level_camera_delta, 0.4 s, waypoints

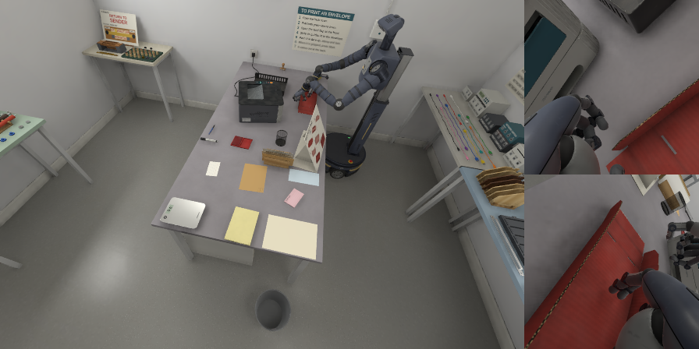R 529 1150 1931, -24 97 11, -26 5 -97, 88, tips 15 -5 124, 24 98 125, 7 99 125, -9 41 66, -21 39 60. L 410 1117 1728, 28 96 -9, 91 -29 -28, 29, tips 16 -16 107, 16 -77 108, 6 -44 75, -10 -40 66, -21 -39 60. Base. Camera 1189, 5 78 62, 100 -6 0

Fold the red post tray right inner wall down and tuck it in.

R500506500500500500500 L495501493499491498501t500500500i500500500m500500500r499500499l500501499
